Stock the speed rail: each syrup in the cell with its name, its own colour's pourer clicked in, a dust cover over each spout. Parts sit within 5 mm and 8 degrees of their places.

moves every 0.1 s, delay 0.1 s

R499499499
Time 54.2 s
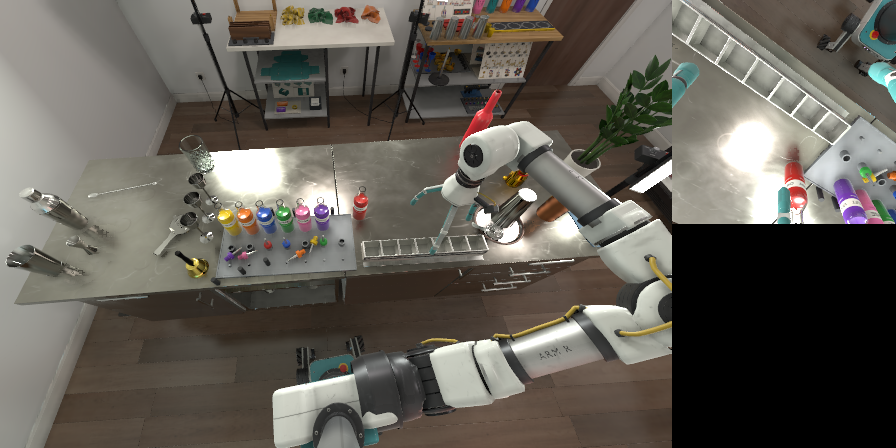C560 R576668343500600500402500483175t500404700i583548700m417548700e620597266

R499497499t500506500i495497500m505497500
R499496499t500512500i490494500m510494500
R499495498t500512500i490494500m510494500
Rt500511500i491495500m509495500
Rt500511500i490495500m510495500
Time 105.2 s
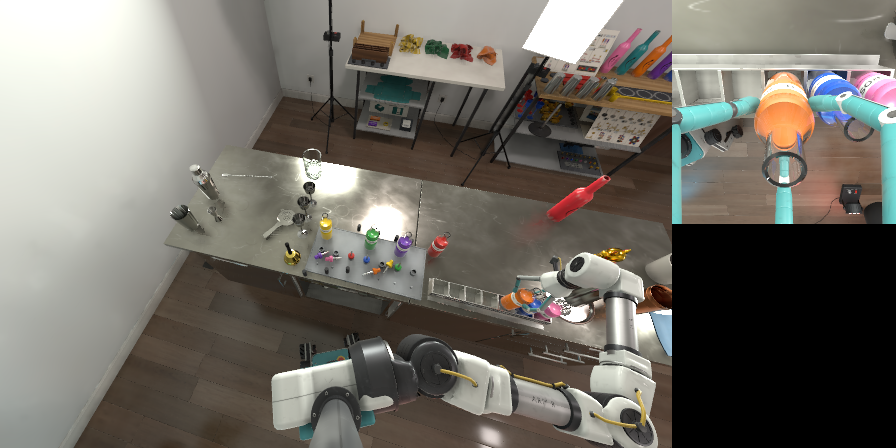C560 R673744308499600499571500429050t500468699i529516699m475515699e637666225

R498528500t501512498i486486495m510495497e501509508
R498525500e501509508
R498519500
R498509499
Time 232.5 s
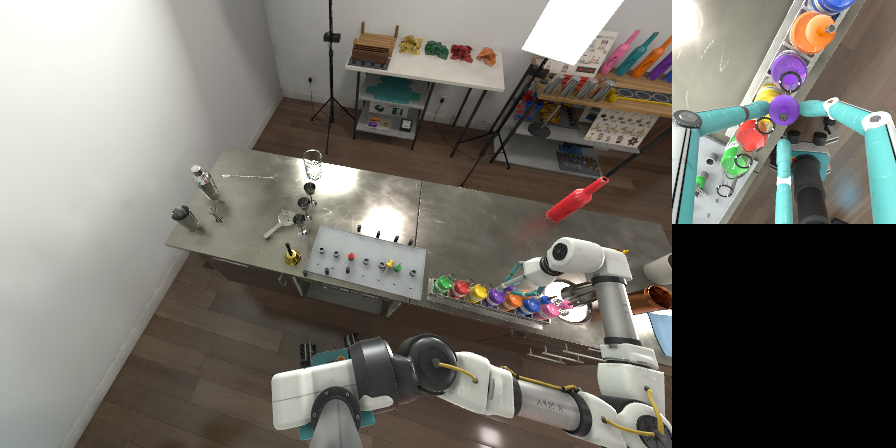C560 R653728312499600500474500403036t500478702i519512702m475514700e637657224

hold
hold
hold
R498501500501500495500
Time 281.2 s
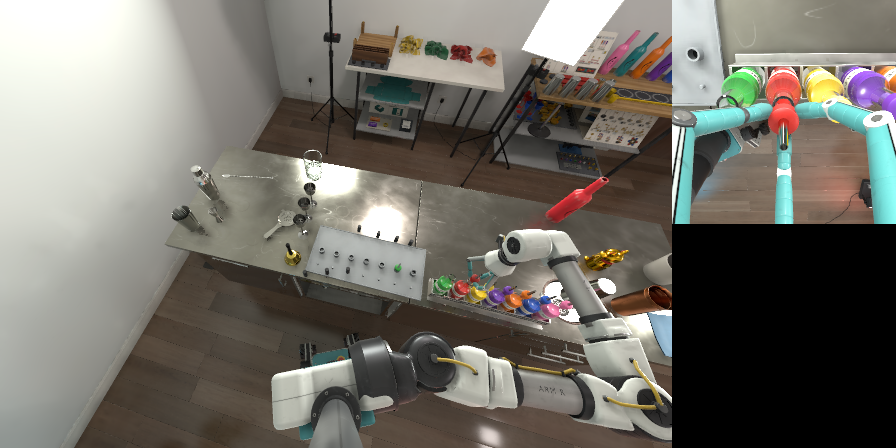C560 R626730321500600500570500429023t500481698i516509699m485509699e640653233

R498516499
R499518499
R499518500
R499517500
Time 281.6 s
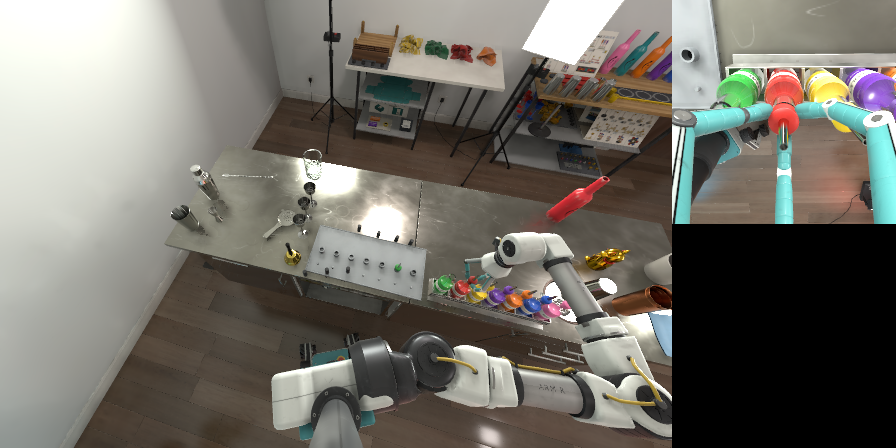C560 R626736321500600500570500429023t500481698i516509699m485509699e640652234

R498513500
Rt500518494i478484490m524484489
R499507500i476486491m524485490
R500502500
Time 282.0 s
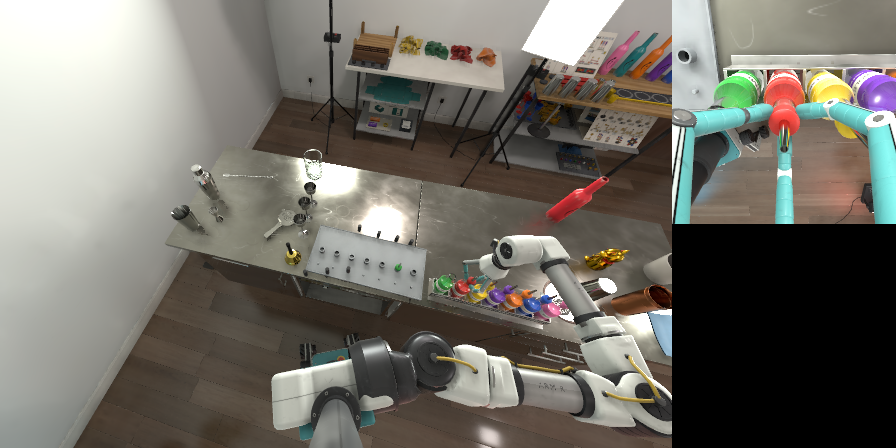C560 R627739322500600501570500429023t500482698i516510698m486509698e641652235

R500495500e500504500
R499489500
R499488500
hold
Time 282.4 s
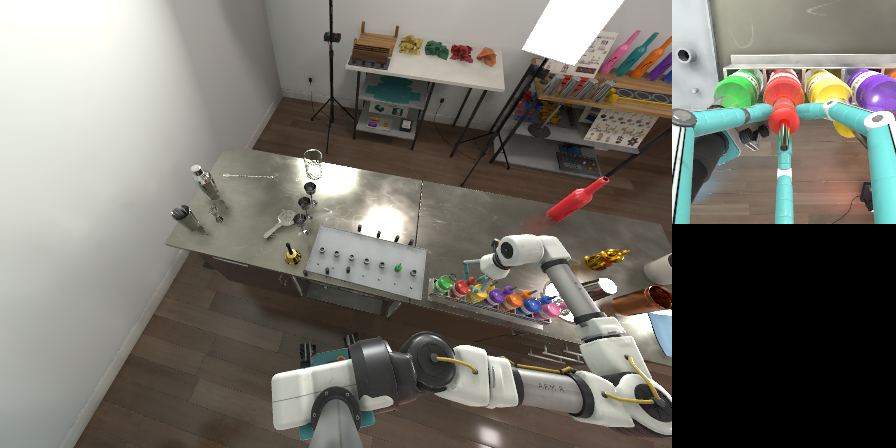C560 R627738321500600500570500429023t500482698i516510699m485509699e640653234

hold
hold
hold
hold
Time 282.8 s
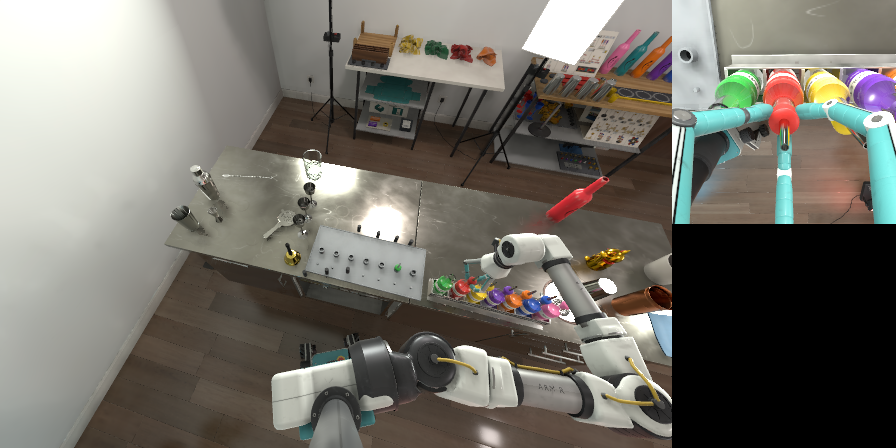C560 R626736321500600500570500429023t500482698i515510699m485509699e639653233

R498501500
R498505500
R498505499
hold
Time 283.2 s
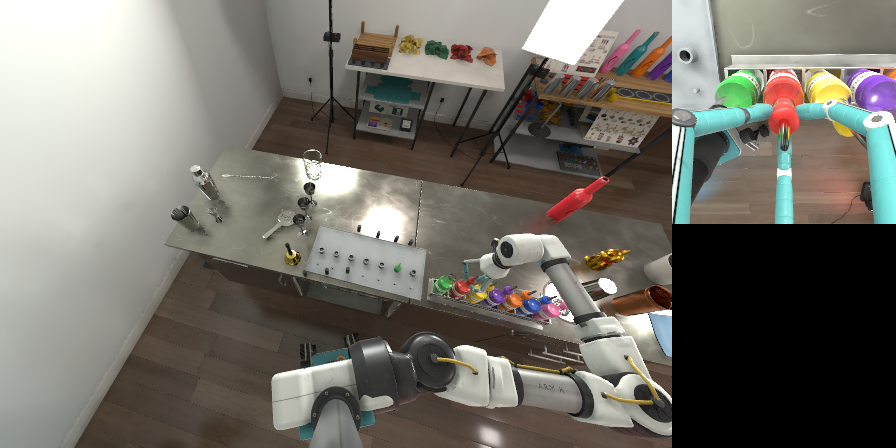C560 R626738321500600500570500429023t500482698i515510699m485509699e639653234

hold
R499498499i477485490m525486489
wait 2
R499497499t500509497i488492495m513493495
R499496499t500499500i499500500m500499500
